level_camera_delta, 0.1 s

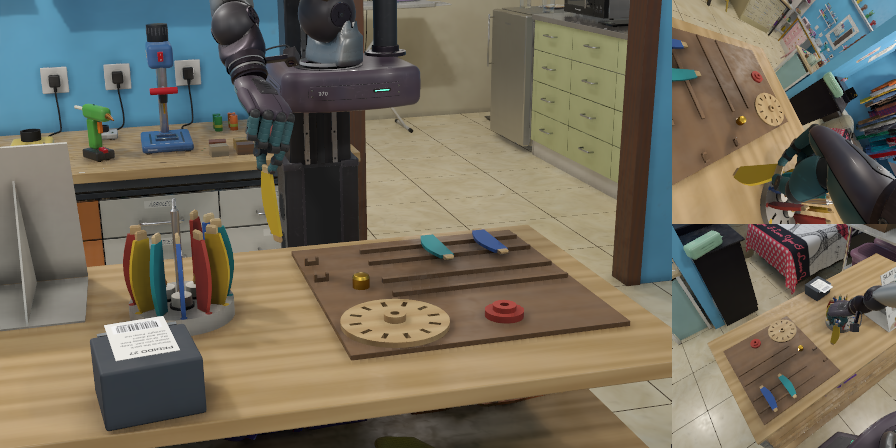R -118 363 1465, -16 98 -13, 63 0 -78, 4, tips 15 32 124, 16 59 125, 6 44 65, -10 42 58, -22 41 53. Base. Camera 561, -1 30 95, 100 3 0

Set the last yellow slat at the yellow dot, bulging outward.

R418494488496531507496t501507498i501493498m500500500r500500500l500500500
